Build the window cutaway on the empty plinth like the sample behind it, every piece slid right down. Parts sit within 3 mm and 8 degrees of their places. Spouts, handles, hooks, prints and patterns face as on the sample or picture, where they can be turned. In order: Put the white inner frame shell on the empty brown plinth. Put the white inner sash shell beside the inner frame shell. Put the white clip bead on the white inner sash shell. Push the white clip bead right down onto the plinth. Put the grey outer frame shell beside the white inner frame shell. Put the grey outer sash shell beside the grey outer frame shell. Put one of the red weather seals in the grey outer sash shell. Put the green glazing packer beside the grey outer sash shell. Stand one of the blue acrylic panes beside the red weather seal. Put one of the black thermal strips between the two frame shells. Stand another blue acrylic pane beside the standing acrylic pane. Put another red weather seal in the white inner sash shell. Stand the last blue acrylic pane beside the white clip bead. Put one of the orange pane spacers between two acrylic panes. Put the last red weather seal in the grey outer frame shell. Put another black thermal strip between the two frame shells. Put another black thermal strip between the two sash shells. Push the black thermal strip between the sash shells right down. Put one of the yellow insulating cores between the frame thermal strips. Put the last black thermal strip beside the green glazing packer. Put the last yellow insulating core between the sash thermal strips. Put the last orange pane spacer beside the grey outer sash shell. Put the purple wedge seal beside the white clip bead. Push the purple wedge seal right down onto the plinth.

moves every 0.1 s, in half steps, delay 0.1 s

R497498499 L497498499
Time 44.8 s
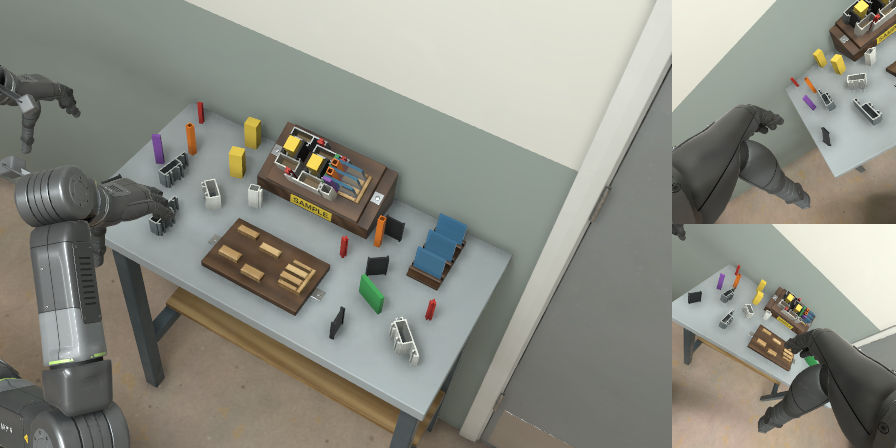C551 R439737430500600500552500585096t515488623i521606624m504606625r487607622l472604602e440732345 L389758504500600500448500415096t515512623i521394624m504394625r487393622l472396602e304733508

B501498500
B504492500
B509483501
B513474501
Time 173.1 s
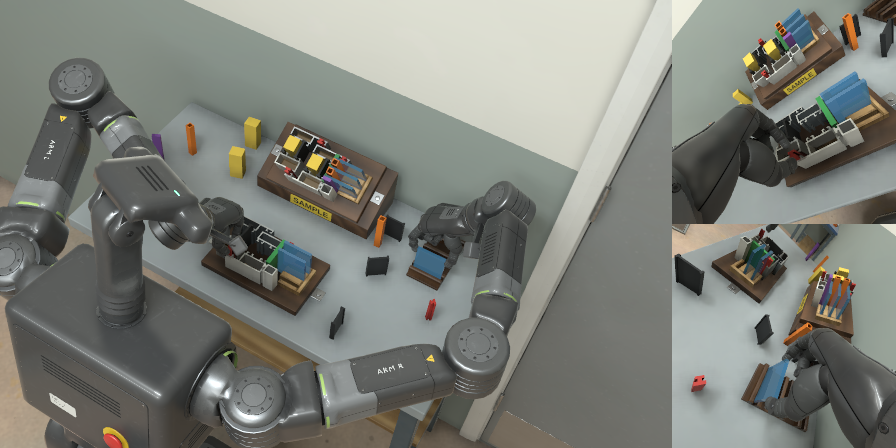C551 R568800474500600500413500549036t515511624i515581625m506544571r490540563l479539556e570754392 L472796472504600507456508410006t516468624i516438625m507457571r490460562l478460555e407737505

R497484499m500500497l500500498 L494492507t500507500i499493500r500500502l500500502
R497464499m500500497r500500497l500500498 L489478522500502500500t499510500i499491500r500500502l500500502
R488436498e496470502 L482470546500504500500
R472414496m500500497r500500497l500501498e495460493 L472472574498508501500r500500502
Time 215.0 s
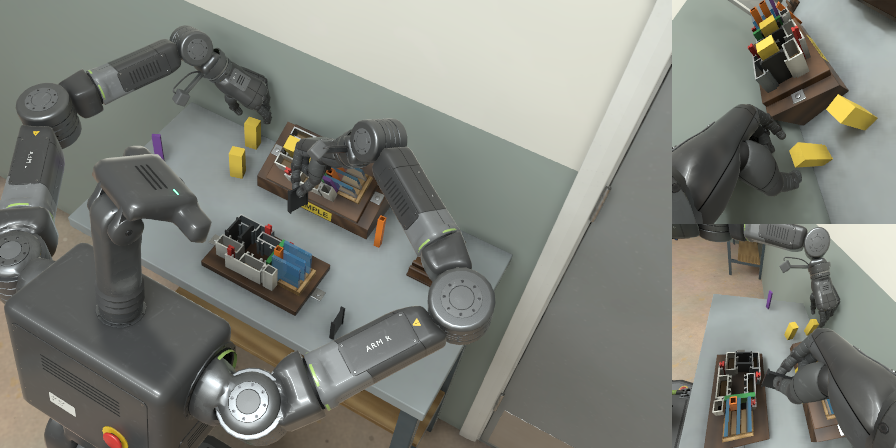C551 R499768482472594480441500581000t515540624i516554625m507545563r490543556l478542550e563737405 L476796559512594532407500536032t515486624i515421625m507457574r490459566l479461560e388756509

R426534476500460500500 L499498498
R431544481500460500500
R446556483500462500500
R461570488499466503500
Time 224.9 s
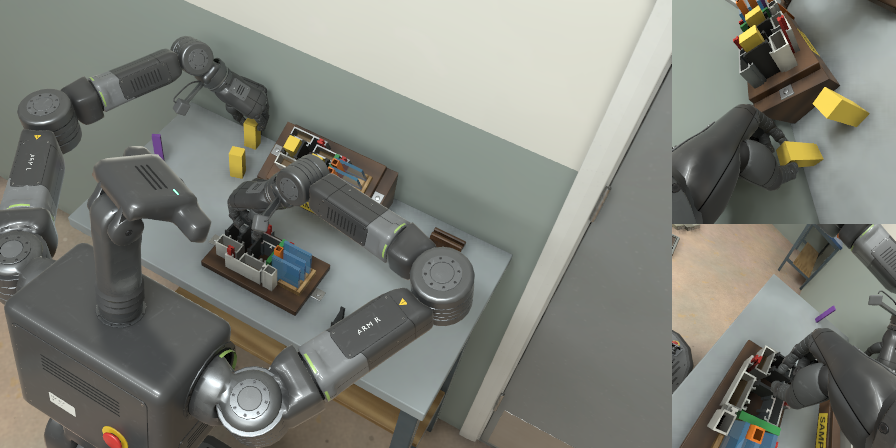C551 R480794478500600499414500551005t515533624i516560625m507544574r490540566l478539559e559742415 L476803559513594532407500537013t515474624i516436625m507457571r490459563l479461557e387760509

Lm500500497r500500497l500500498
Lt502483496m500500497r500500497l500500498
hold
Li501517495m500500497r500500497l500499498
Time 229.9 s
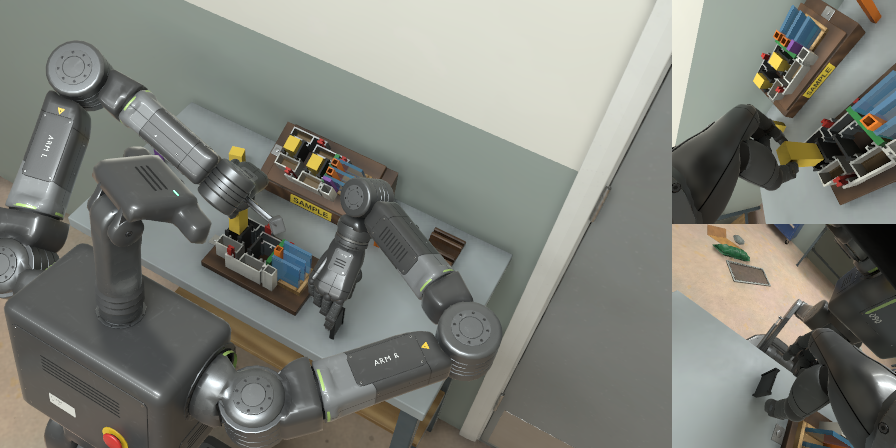C551 R524799440500600500455500411041t514508624i515585625m507544574r490540566l478539559e568753399 L476785486470594517450500414013t515474624i515436625m507455563r490458556l478458551e412720496

L497502499
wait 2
R497498499 L497500499502500499500
L497504497
L497510497
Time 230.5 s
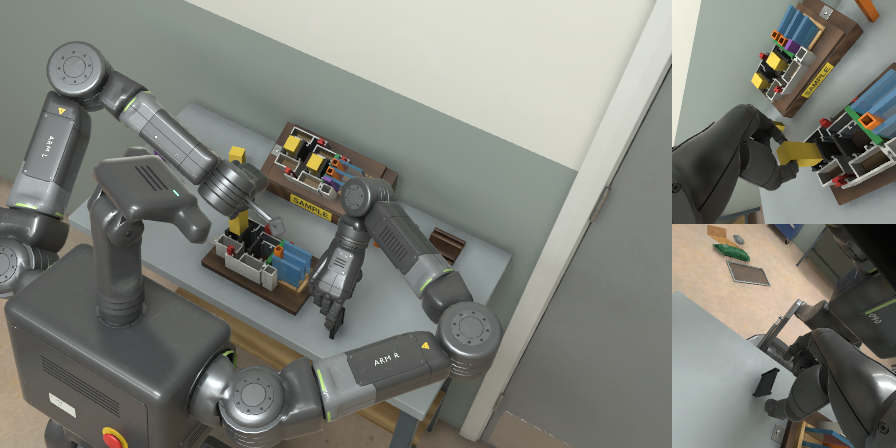C551 R524799440500600500455500411041t514508624i515585625m507544574r490540566l478539559e568753399 L476786486470594518449500414013t515474624i515436625m507455563r490458556l478458551e412720496

L497516499
L497518499
L497516499
L497510499
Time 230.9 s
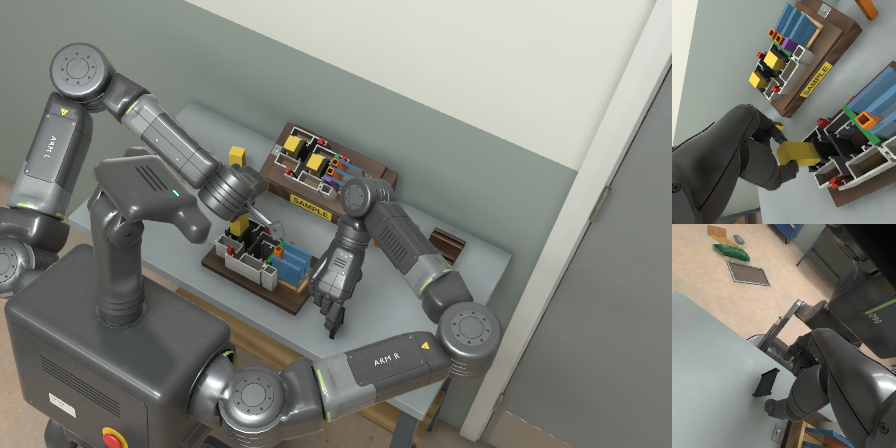C551 R524800440500600500455500411041t514508624i515585625m507544574r490540566l478539559e568753399 L476788486470594518450501414013t515474624i515436625m507455563r490458556l478458551e413721497

hold
hold
L499500503492500506500
L500496506486500508500
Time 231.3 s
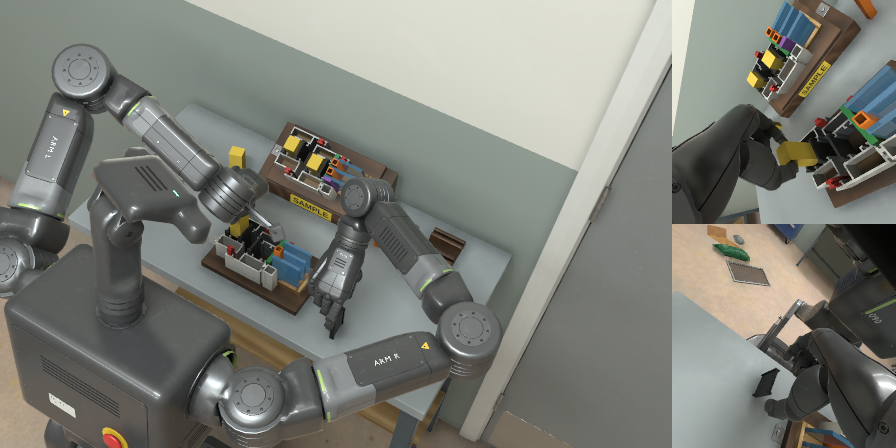C551 R524800440500600500455500411041t514508624i515585625m507544574r490540566l478539559e568753399 L476789486470594518449500414013t515474624i515436625m507455563r490458556l478458551e413722497

L496496502494500502500
L493496494507500495500
hold
hold
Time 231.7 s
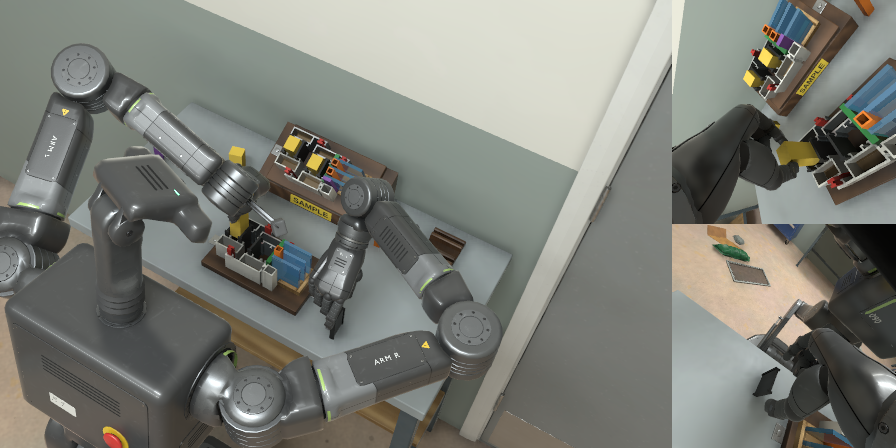C551 R524800440500600500455500411041t514508624i515585625m507544574r490540566l478539559e568753399 L476789486469594516449498414013t516474624i515436625m507455563r490458556l478458551e413722497

hold
L498498501498500501500
hold
hold
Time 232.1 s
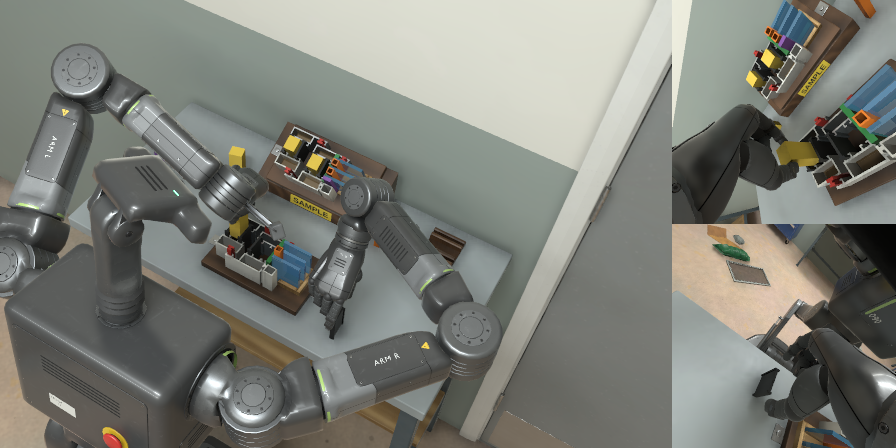C551 R524799440500600500455500411041t514508624i515585625m507544574r490540566l478539559e568753399 L476789486469594516449498414013t516474624i515436625m507455563r490458556l478458551e413722497

L497498499
hold
L498498501499502503500
L498500501499504503500
L498504501
L497506499
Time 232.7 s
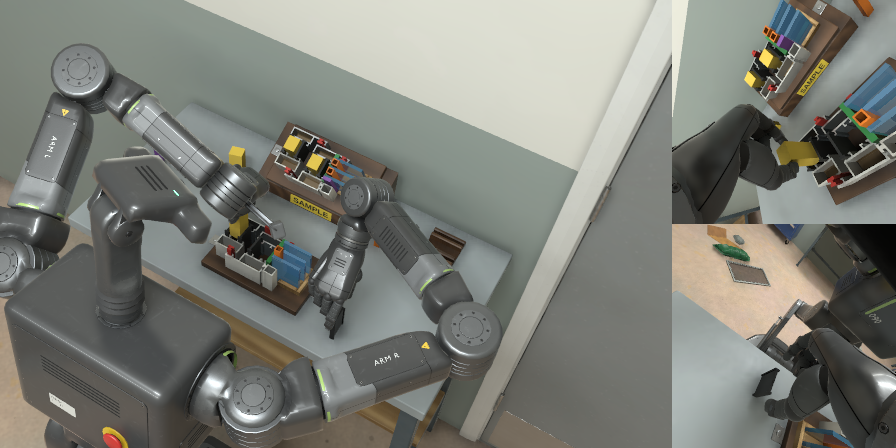C551 R524800440500600500455500411041t514508624i515585625m507544574r490540566l478539559e568753399 L476789486468593516448497415013t516474624i515436625m507455563r490458556l478458551e413722497

hold
hold
hold
L497504499
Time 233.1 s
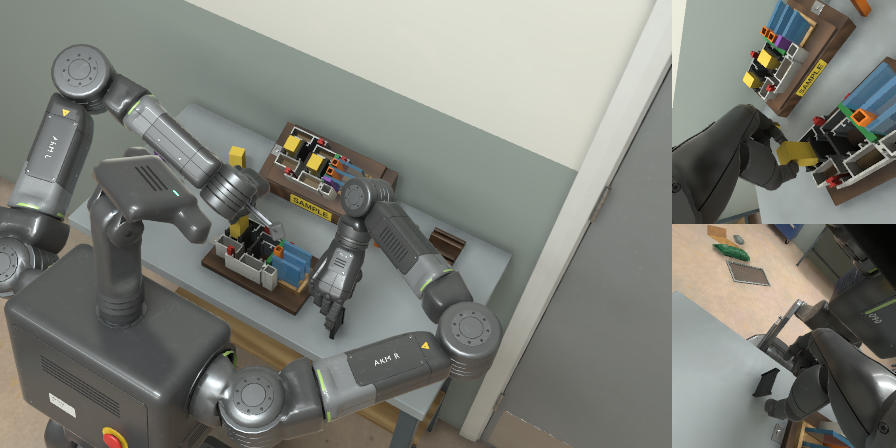C551 R524800440500600500455500411041t514508624i515585625m507544574r490540566l478539559e568753399 L476789486468593516448497415013t516474624i515436625m507455563r490458556l478458551e413722497

R497498499 L497508497503500501500t500483495r500499500
L497516497
L497522497
L497518499
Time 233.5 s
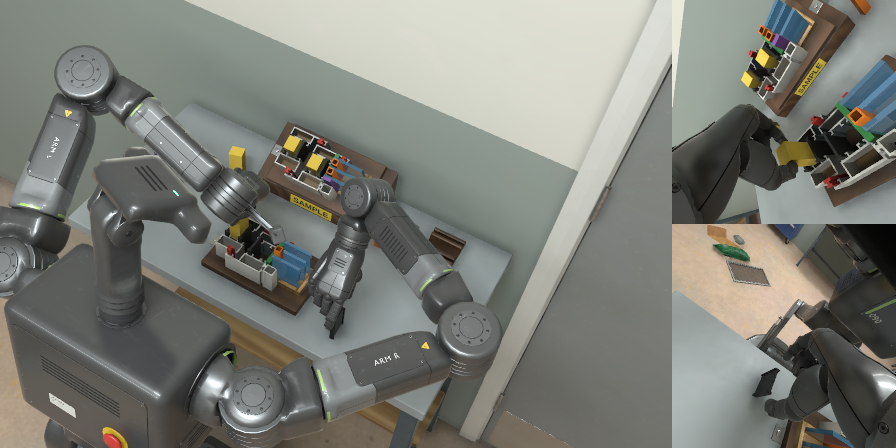C551 R524800440500600500455500411041t514508624i515585625m507544574r490540566l478539559e568753399 L476792486468593518448498415013t514473624i515436625m507455563r490457556l478458551e415723497

hold
hold
hold
L496504500501496497500
L496508500501492497500
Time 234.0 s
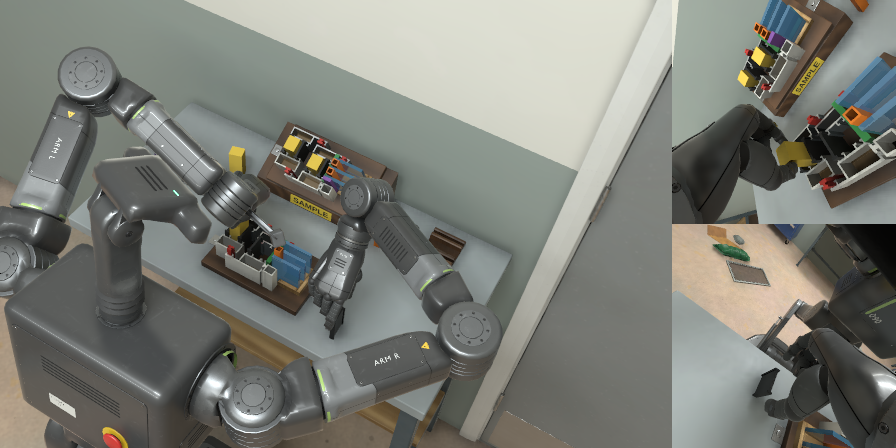C551 R524800440500600500455500411041t514508624i515585625m507544574r490540566l478539559e568753399 L476793486468593518448499414013t514473624i515436625m507455563r490457556l478458551e415724498

L496518500
L496526500
L496532500
L496530500e509508501
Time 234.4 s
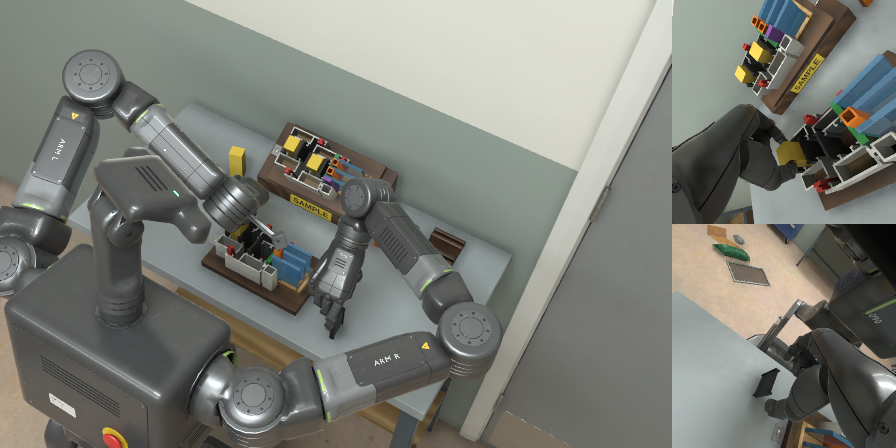C551 R524800440500600500455500411041t514508624i515585625m507544574r490540566l478539559e568753399 L476797486468593517451499413013t514474624i515436625m507455563r490457556l478458551e417726498

L497520497t503484496e505506502
Le504504500
hold
L496504500
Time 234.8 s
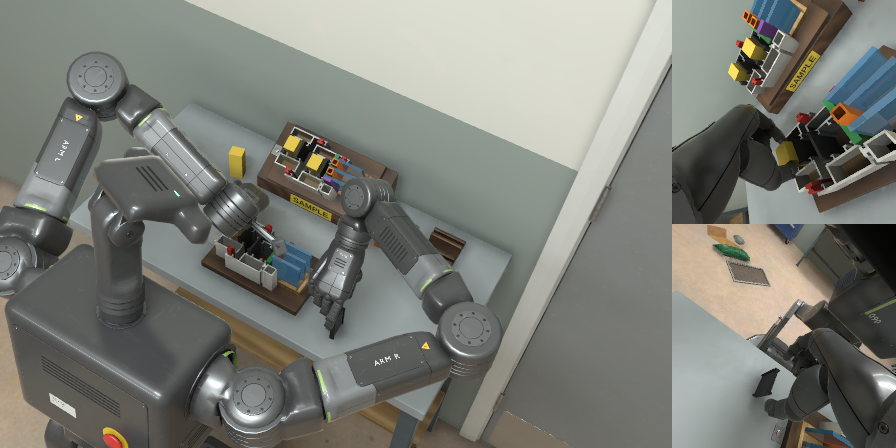C551 R524800440500600500455500411041t514508624i515585625m507544574r490540566l478539559e568754399 L476799486468593517451499413013t514474624i515436625m507455563r490457556l478458551e417726498

hold
R497504499t501505500i500495500 L496502500t501492498i501509498
R497514499e500498500 L495500498t499500500i500500501
R497524499t500505500i500495500e500498500 L495498498t500501500i500499500
R497526499t500504500i500495500e500496500 Lt500502500i500499499
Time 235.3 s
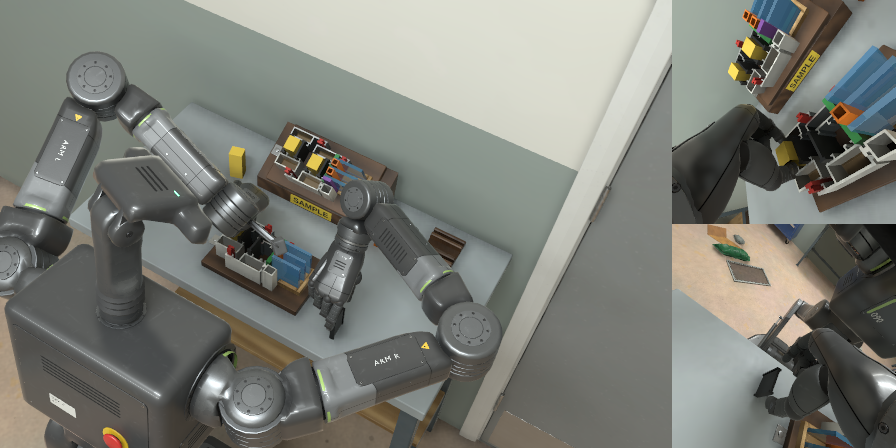C551 R524802440500600500455500411034t515513624i515580625m507544574r490540566l478539559e568753399 L476799485468593517451499413015t514474624i515433626m507455563r490457556l478458551e417727498

R497520499i500495500e500498500 L497494497t500502500i500499499
Rt500503500i500495500e498494501 L497488497t500503500i500498500
Rt500504500i500495500 L497478497t500503500i500494500m500501504r500501502l501502502
Rt500504500i500495500 L497468499t501502500m500501506r500502506l500501503
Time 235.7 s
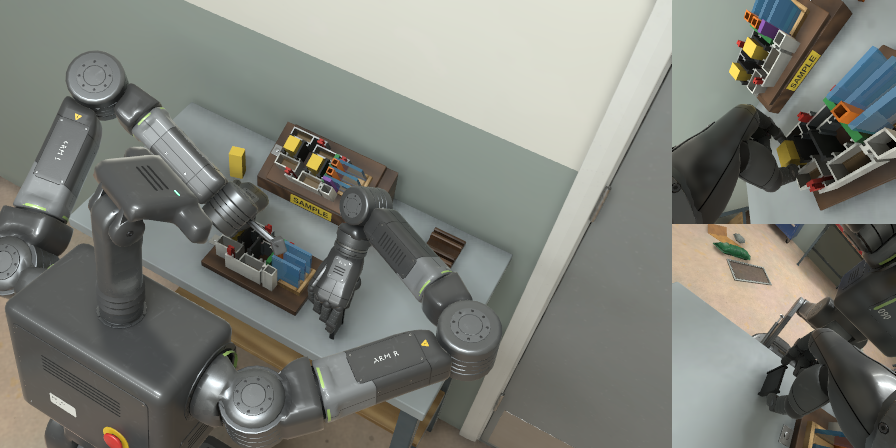C551 R524805440500600500455500411028t515517624i515574625m507544574r490540566l478539559e568752399 L475797485468593517451499413020t514477624i515430626m507455564r490458557l478458551e417725498

Rt500504500i500495500 L497470499i500497500m499500506r500500505l501502506
Rt500499500i500498500 Lm499500506r500501503l500500504
Rt501509498i501491498m500500499r500500499 Lm500501505r500500502l500500502
Rt501519496i502482495m500500497r500500497l501500498 Li500501500m500501504r500500502l500500502
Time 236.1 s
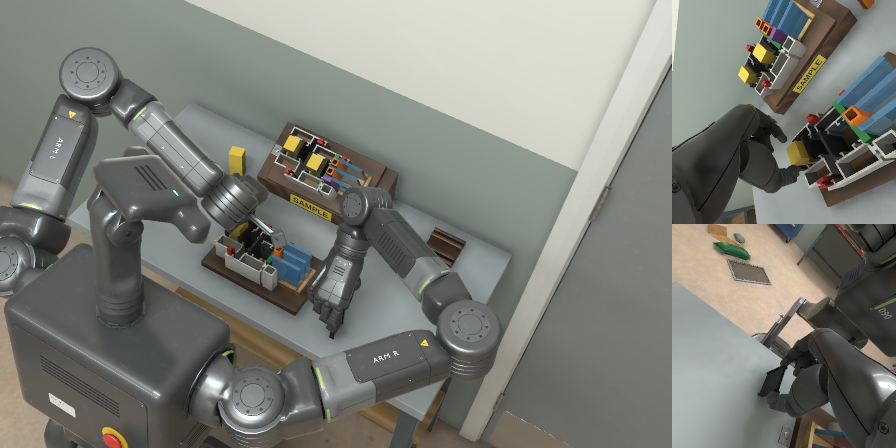C551 R524805440500600500455500411025t515518624i515571625m507544574r490540566l478539559e568753399 L475793485468593517451499413022t515478624i515427626m506456572r490459562l478460556e416724497

Rt502527493i503476492 Lm500500502r500500502
R497494499m500500497r500500497l501500497 L498496501t500503500i500498500r500500502
R497476499t502526493i503476492m500500497r500500497 L496490510499508498500t500508500i500493500r500500502l500500501
R498450501m500500497l500500498 L494484522498518494500i500494500m500500501r500500502
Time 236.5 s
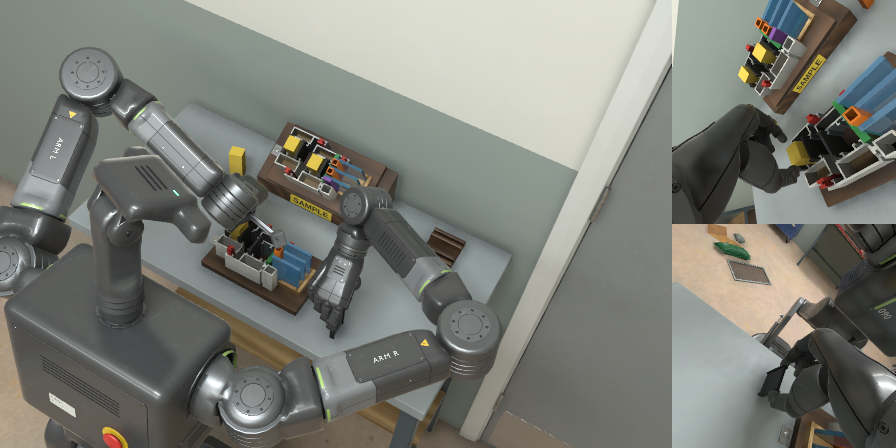C551 R524804440500600500455500411022t515520624i515570625m507544570r490540562l479539556e568752399 L476793486469593517450499414025t514481624i515425626m506456574r490459564l478460558e415724498

R493420505m500500497r500500497l500500498 L490484534497526493500
R483400511500502500500 L490490539496528491500r500501501l501501501
R469394526m500500497r500501497l500501498e479450532 L491494542495530493500
R456402540500504500500e468448550 L491496542495530493500
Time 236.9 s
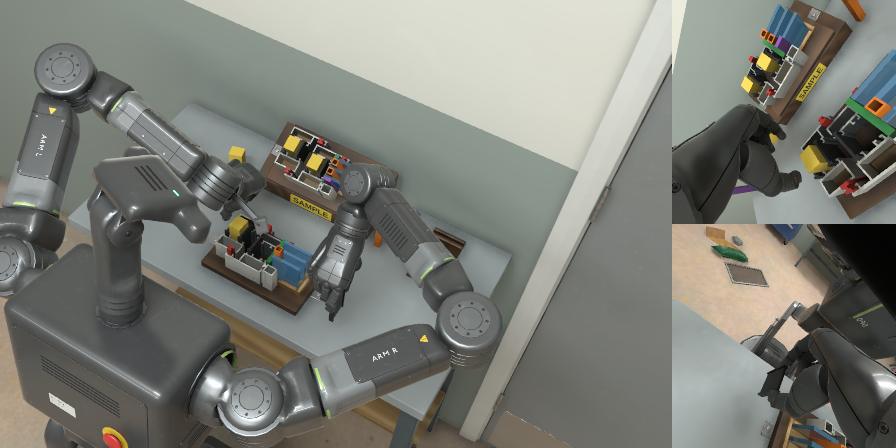C551 R521786443500600500454500411022t515520624i514570625m507544567r490540559l479540554e566745401 L474791493476595520435500424032t514486624i515421626m506457574r490460566l479461559e401726501

R440418555m500500497l500501498e456450568 L492496544493530494500
R429436564500504500500m500500497r499501498l500501498e448460578 L490498543493530492500
R421456571e441472583 L491496542493530492500
R416476575500504500500e434480586 L491496542493532494500
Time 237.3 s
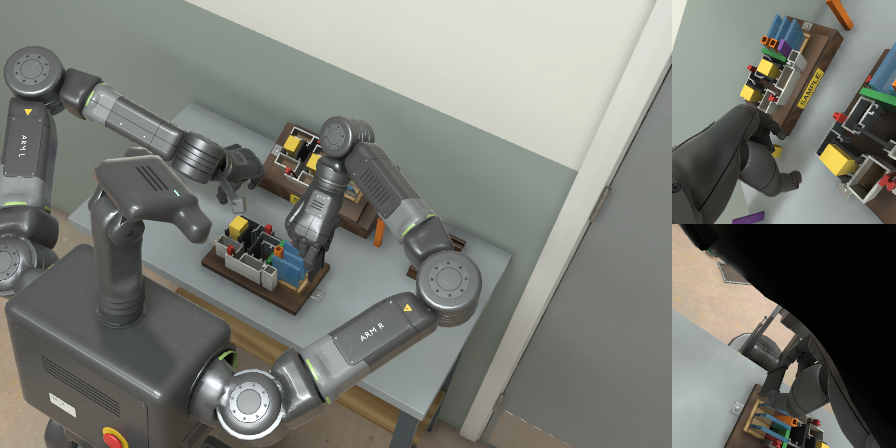C551 R509773455500600500452500412022t515520624i514570625m507544563r490541556l478541551e557736415 L473791502485597519420499439032t514486624i515421626m506457574r490460566l479461560e387731504

R415502578i504475492m500501499r500502499e429492585 L491496542493532494500e444526499
R419524576500504500500e430506578 L491498542491532495500e447526498
R433552562e444524564 L493496542491530495500e453520496
R451574544e463538547 L493500542492530497500e463524500
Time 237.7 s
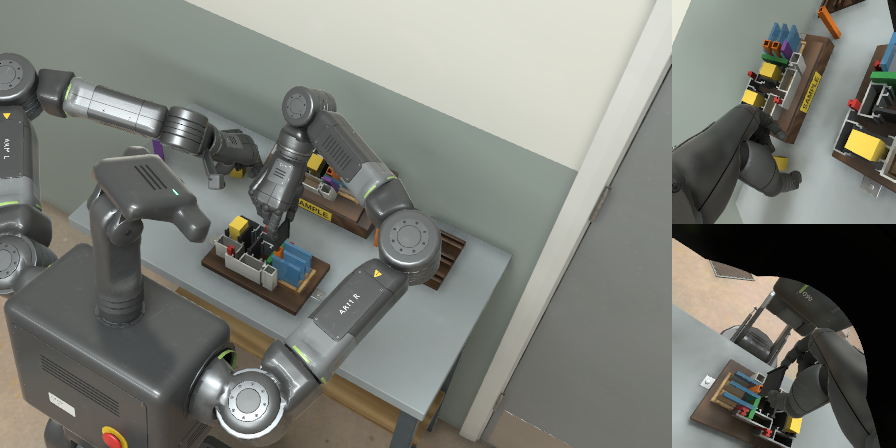C551 R493777470500600499450499413023t515520624i514570625m507545562r490543556l478541551e543737431 L472791511492598516409499458032t514486624i515421626m506457574r490460566l479461560e376736503

R475578523e485540526 L496498543492530497500
R492564506e501534508 L496500543492532497500
R501536497503502501500 L496496543492532497500
L493500542493532499500
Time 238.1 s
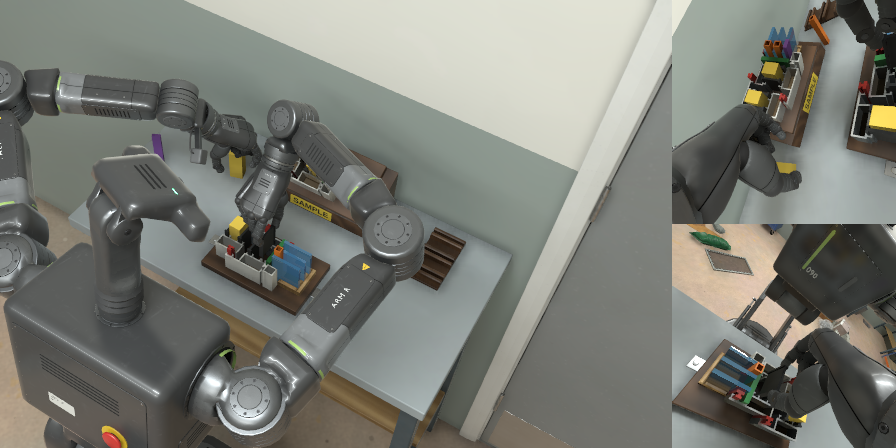C551 R489790473500600499450499413023t515520624i514570625m507545562r490543556l478541551e542743434 L471791519497599512403499478032t514486624i515421626m506457574r490460566l479461560e371741503

L493498542493530499500
L495502541493530499500
Rt501526493 L496502543491530499500
L496502543491532499500
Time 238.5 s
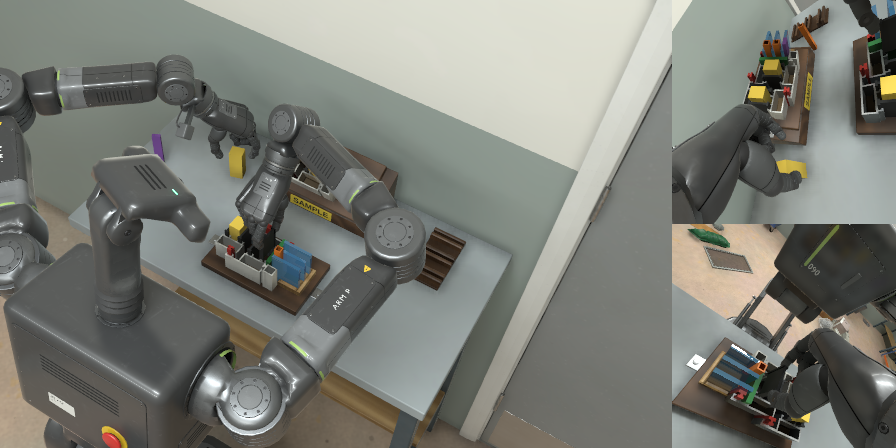C551 R489790473500600500449500414023t515520624i514570625m507545562r490543556l478541551e542743434 L470792528499600507400500498032t514486624i515421626m506457574r490460566l479461560e372746505

L496502543492532501500
L497506540494532500500
L498514531494526500500
L497522519496518500500
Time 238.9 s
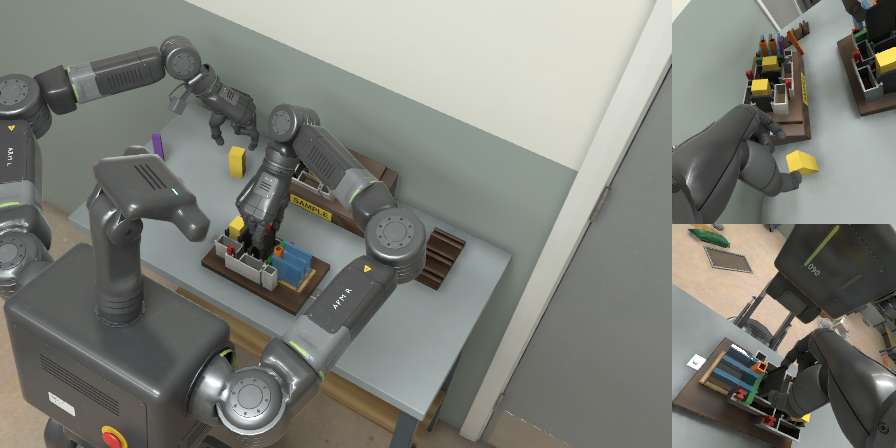C551 R490790473499600500449500414023t514520624i514570625m507545562r490543556l478541551e542743434 L469793536500600501402500518032t514486624i515421626m506457574r490460566l479461560e378751507

L499518507498510501500
hold
L501498497
hold
hold
